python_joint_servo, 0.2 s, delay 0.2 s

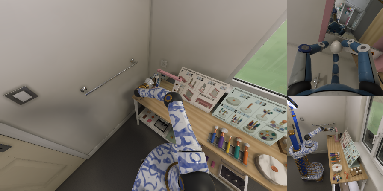R joints -22 78 45 66 35 -90 132, 712 337 234, 96 -30 -1, 4 16 -99, 41, tips 0 -28 146, 25 12 146, -24 16 146. Torso joints 569. Base. Head 22 50. Camera 12 180 809, 60 24 -77, 38 -93 0
arm.servo_j([-0.389, 1.354, 0.783, 1.155, 0.612, -1.564, 2.311])
arm.gripper.move(0.041)
arm.move_thumb(0.000, -0.028, 0.146)
arm.move_index(0.025, 0.012, 0.146)
arm.move_middle(-0.024, 0.016, 0.146)
torso.move(0.569)
base.move(0.000, 0.000, 0.000)
head.move(0.385, 0.871)

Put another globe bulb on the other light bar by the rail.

arm.servo_j([-0.401, 1.283, 0.765, 1.346, 0.681, -1.682, 2.174])
arm.gripper.move(0.046)
arm.move_thumb(0.000, -0.031, 0.147)
arm.move_index(0.027, 0.015, 0.147)
arm.move_middle(-0.027, 0.016, 0.146)
